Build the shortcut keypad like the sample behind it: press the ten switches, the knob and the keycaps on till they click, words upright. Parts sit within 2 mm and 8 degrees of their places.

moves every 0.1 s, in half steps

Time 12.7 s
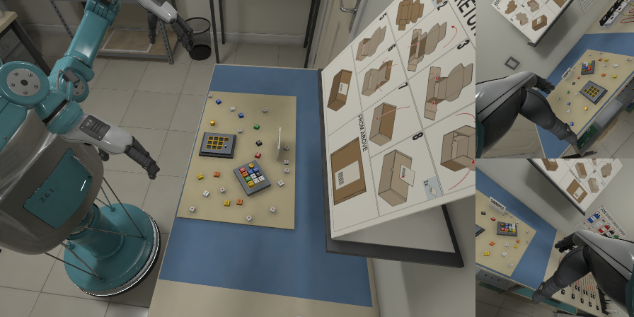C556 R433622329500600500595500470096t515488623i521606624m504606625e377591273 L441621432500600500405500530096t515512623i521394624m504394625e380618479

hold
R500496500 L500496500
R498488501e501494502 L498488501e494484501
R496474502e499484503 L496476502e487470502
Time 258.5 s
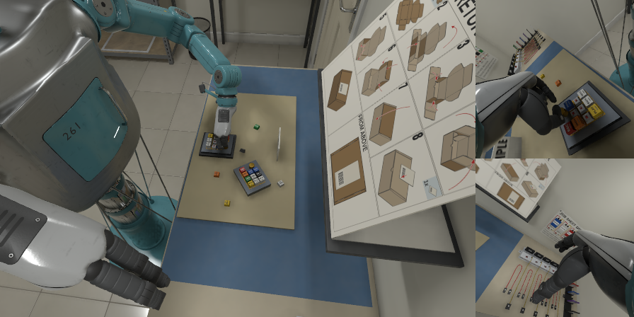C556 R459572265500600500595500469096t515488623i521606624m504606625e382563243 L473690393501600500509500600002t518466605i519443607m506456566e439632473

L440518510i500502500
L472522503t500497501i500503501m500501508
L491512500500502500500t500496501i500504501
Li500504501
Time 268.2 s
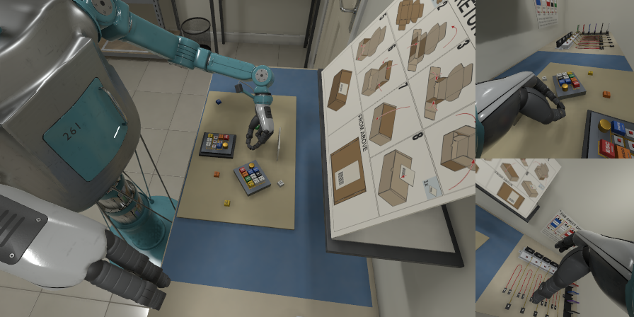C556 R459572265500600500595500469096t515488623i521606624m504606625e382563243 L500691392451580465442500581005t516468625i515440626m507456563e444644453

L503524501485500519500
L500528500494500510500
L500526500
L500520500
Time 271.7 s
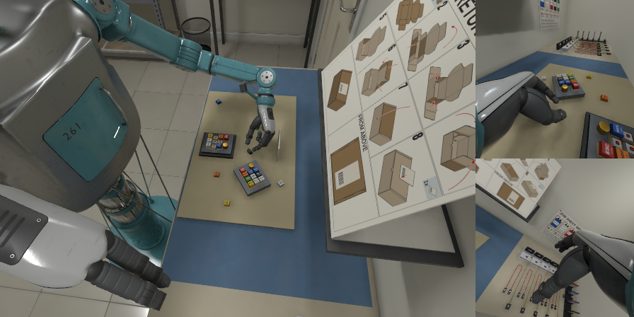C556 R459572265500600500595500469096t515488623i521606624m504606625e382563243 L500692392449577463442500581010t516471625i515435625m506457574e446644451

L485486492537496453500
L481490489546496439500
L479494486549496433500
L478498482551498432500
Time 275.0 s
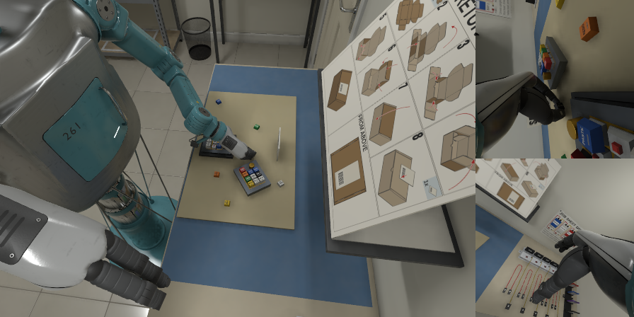C556 R459572265500600500595500469096t515488623i521606624m504606625e382563243 L498699390549577542435500576005t515468624i516440625m506456572e427655453

Lm500500497
Li501507498m500500497
Lm500500497
Lm500500497
L500496500
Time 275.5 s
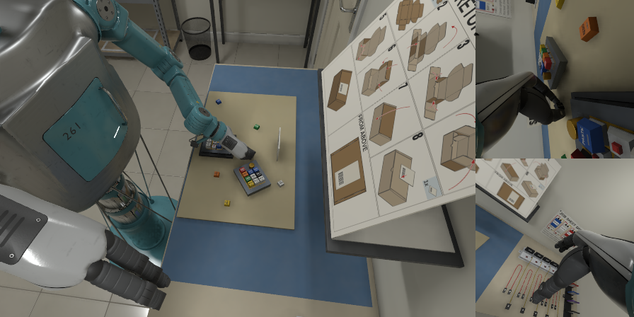C556 R459572265500600500595500469096t515488623i521606624m504606625e382563243 L498699390549577542435500576005t515468624i516440625m507456568e427655453

L500486500m500500497
L500474500498500501500
L501464502496500504500m500500497
L504462503488500512500
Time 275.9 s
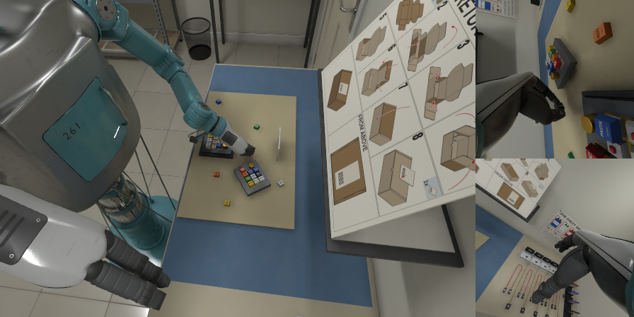C556 R459572265500600500595500469096t515488623i521606624m504606625e382563243 L498693390547579540435500576005t515468624i516440625m507456565e428654454

L504468504478500524500
L507474505472500534500m500499498
L508480507469500537500
L508488507468500538500
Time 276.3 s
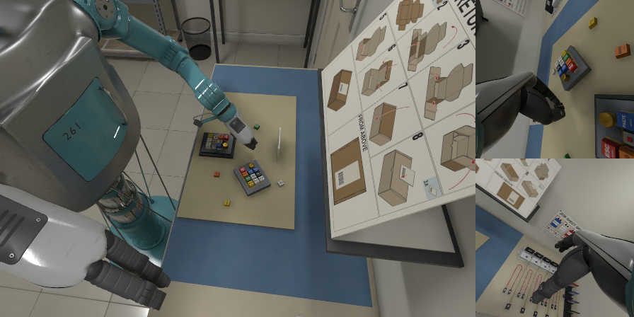C556 R459572265500600500595500469096t515488623i521606624m504606625e382563243 L498689391526594523435500576005t515468624i516440625m507455563e432649459

L508494507467500537500
L508496507467500537500
L506498508468500538500
L508500507468500538500
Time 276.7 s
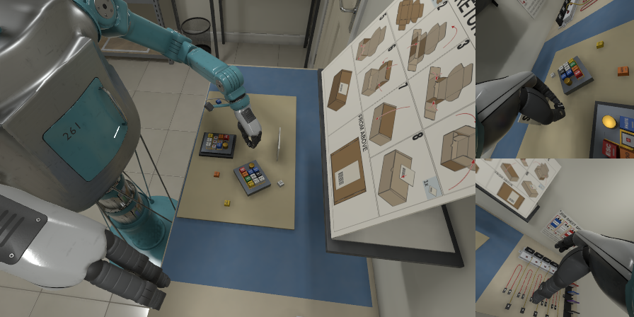C556 R459572265500600500595500469096t515488623i521606624m504606625e382563243 L499688391500600500435500576005t515468624i516440625m507455562e436644464

L508504507468500538500
L507508505468500538500
L507510505467500537500
L507514505469500536500
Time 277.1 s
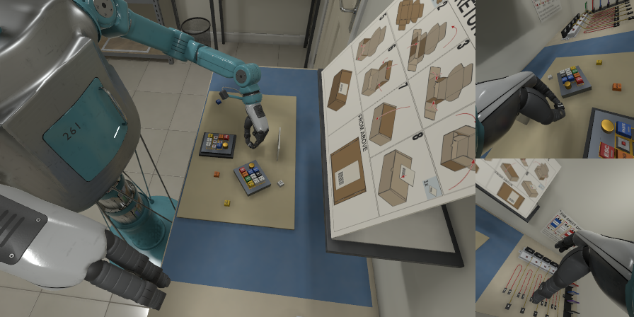C556 R459572265500600500595500469096t515488623i521606624m504606625e382563243 L500690392473593477435500576005t515468624i516440625m507455562e439643463

L504518504473500531500
L504524503480500523500
L501528502488500512500
L500530500
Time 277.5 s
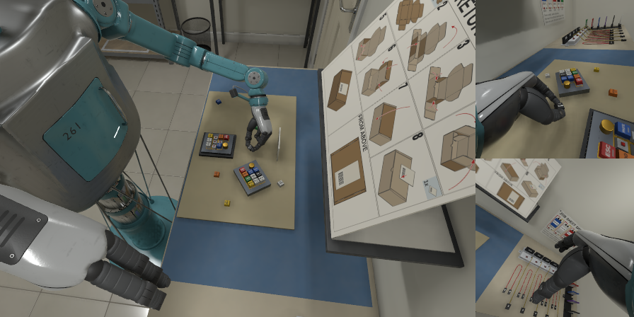C556 R459572265500600500595500469096t515488623i521606624m504606625e382563243 L500695392460585466435500576005t515468624i516440625m507455562e441645457

L498526501
L499518498
L500514500
L500508500
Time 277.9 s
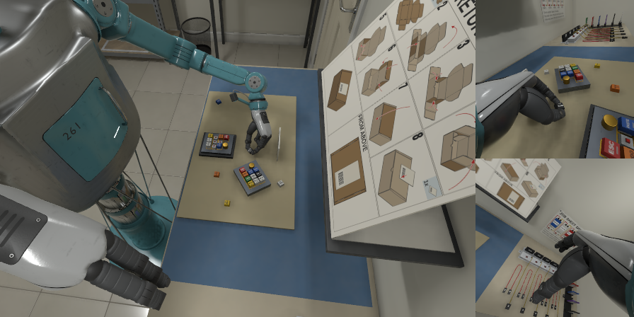C556 R459572265500600500595500469096t515488623i521606624m504606625e382563243 L500698392460585466435500576005t515468624i516440625m507455562e441646456

L500506500500498500500
hold
hold
Lt501494499i501505499
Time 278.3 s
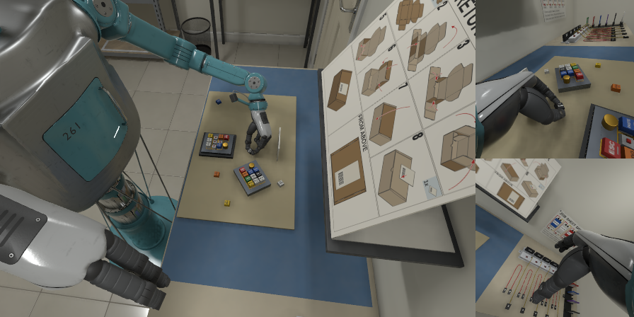C556 R459572265500600500595500469096t515488623i521606624m504606625e382563243 L500699392460585465435500576005t515468624i516440625m507455562e440646455

Lt500498500i500502500
Lt500501500i500499500
Lt500502500
Lt500503500i500499500
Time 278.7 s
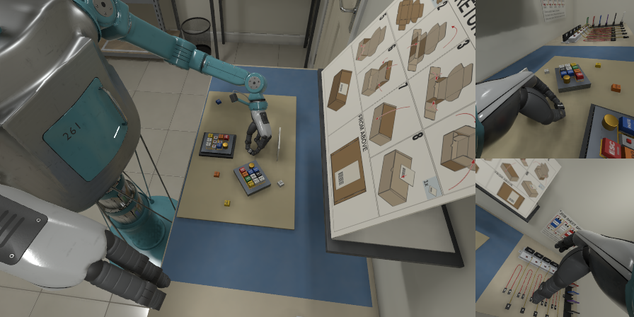C556 R459572265500600500595500469096t515488623i521606624m504606625e382563243 L500699392460585466435500576007t515468624i516438626m507455562e440646455

Lt500504500i500498500
Lt500504500i500497499
Lt500504500
Lt499504500
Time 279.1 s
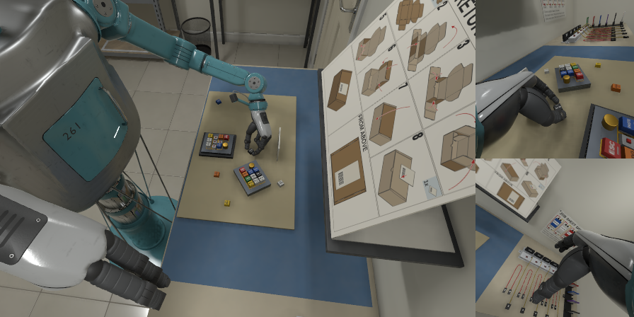C556 R459572265500600500595500469096t515488623i521606624m504606625e382563243 L500699392460585466435500576012t516472624i516436625m507455562e440646455

hold
Lt499503500
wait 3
L500492500t499501501
L500482500
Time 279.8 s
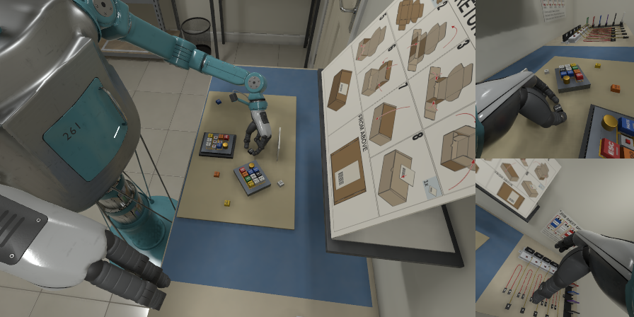C556 R459572265500600500595500469096t515488623i521606624m504606625e382563243 L500698392460585466435500576014t515475624i516435625m507455562e440646456

L500472500t500498500m500501504
L500468500m500501506
L500476500i500499501m500500507
Lm499500507
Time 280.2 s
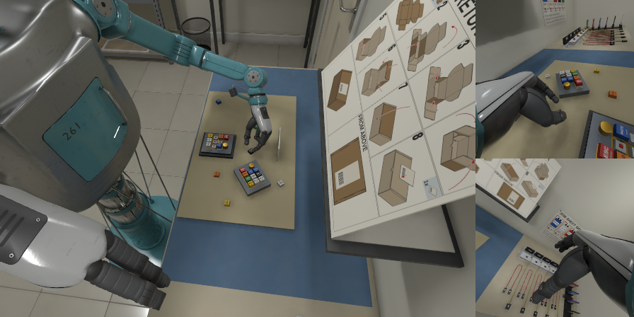C556 R459572265500600500595500469096t515488623i521606624m504606625e382563243 L500693392460585466435500576013t515473624i516434625m507456569e440645458

hold
Lm500501504
Lm500500501
Lt500504501i499494501
Lt500516503i499481502m500499500
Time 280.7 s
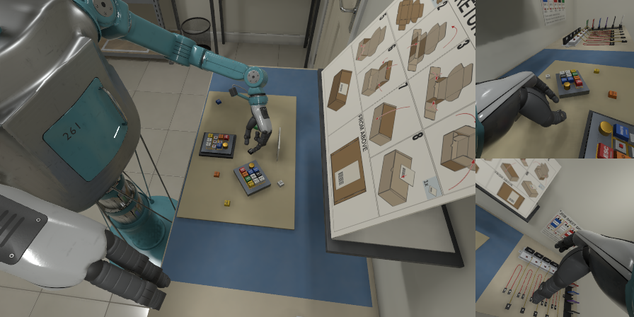C556 R459572265500600500595500469096t515488623i521606624m504606625e382563243 L500693392460585466435500576014t515473624i515433626m506456573e440645458

Lt500529501i499469500m500500501
Lt500533498i500469497
Lt501524496i501480496
Lt500513497
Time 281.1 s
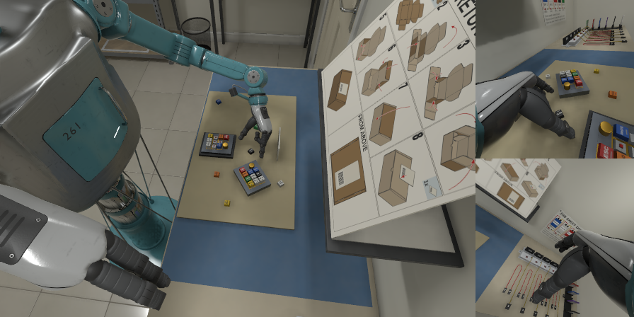C556 R459572265500600500595500469096t515488623i521606624m504606625e382563243 L500693392460585465435500576065t515507624i515398625m506456574e440645458

hold
hold
hold
Li500502500
L500496500500496500500t501494501i500507501
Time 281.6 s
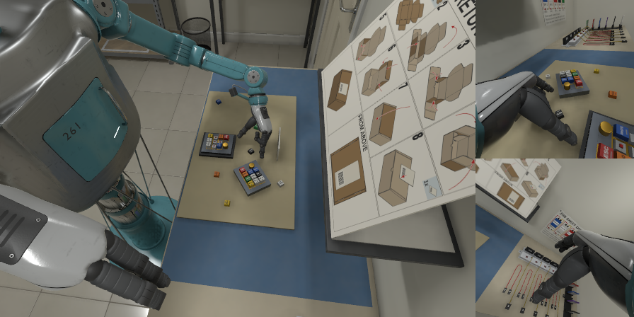C556 R459572265500600500595500469096t515488623i521606624m504606625e382563243 L500693392460585465434500576069t515512623i515400625m506456574e440645458

L499492503502492499500t501489501i500512500
L499492503504484496500t500487501
L498494501506476495500t500489498i500505497
L498496501510468493500t500489492i500506490
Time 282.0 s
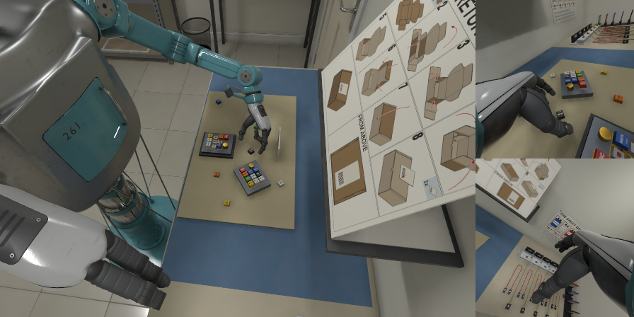C556 R459572265500600500595500469096t515488623i521606624m504606625e382563243 L500691392468587464425499566047t516496623i515411624m506456574e437645462

L498496501512462492500t500487484i500511483
L496496500512458492500t500490485i500510485
L496498500512456492500t501490490i501509492
L497498499513456494500t501489496i501510498
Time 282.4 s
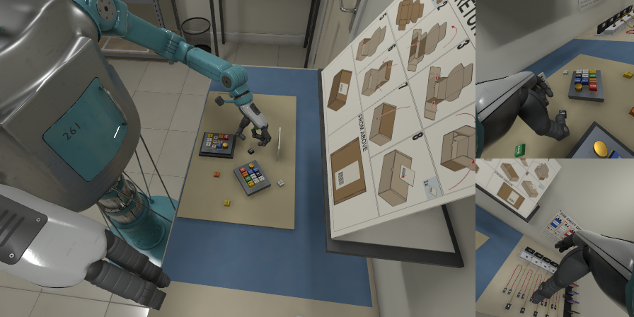C556 R459572265500600500595500469096t515488623i521606624m504606625e382563243 L500691392484592465408500540026t516482607i516425608m506456574e430646466

L497498499513458494500t501490498i501511499
L497498499513456496500t501491499i501506499
L497500499516456496500t500497500i500501500
L500502500517456498500t499504499i500502499m500500499
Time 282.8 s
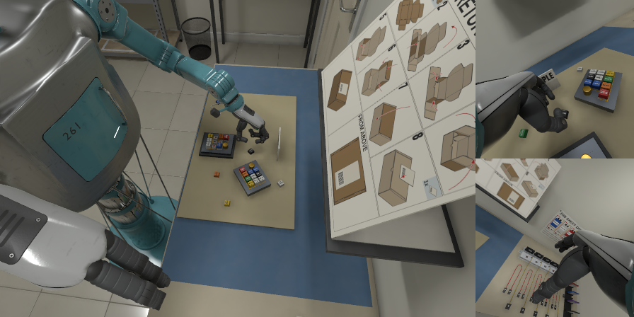C556 R459572265500600500595500469096t515488623i521606624m504606625e382563243 L500690393497596471400500510013t517473606i517433608m506456574e424652461

L500502500515456499500t499504500i500502500m500500501
L497502499516456501500t500498500m500500501
L497500499516456501500t501497500m500500501
L499502498517456503500t501496500i500501500
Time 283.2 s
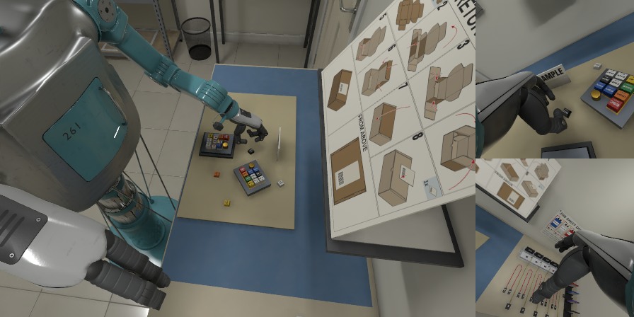C556 R459572265500600500595500469096t515488623i521606624m504606625e382563243 L499691393504598482403500478012t517473606i517435608m506457574e422658449

L499504498516458505500t501500500i500502500
L498504496514458506500t500498499i500504499m500500497
L498504496514460506500t500501500i500501500m500499500
L499504498512464507500t500498499i500502499m500500499
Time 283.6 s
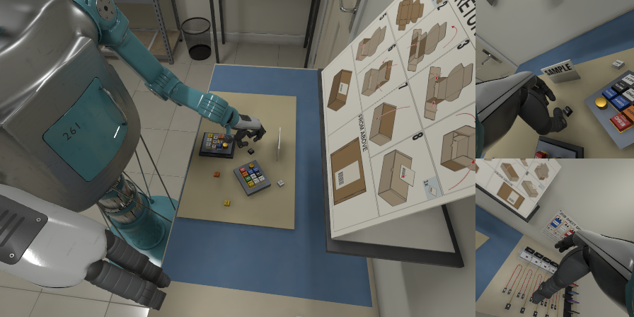C556 R459572265500600500595500469096t515488623i521606624m504606625e382563243 L499692393504600493414500450011t517472606i518437607m506456573e425661436

L501504497510468506500t500499501i500498501m500500502
L501504497509474505500m500500501
L499504498507480505500
L500504500504484504500
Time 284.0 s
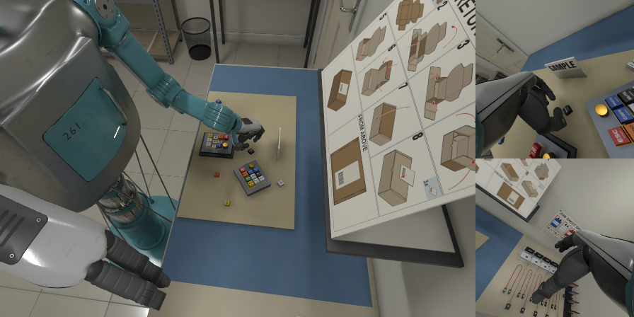C556 R459572265500600500595500469096t515488623i521606624m504606625e382563243 L499692393501600499424500435010t517471607i518435608m506456574e427661427

L501504502504488503500
hold
hold
L499516498
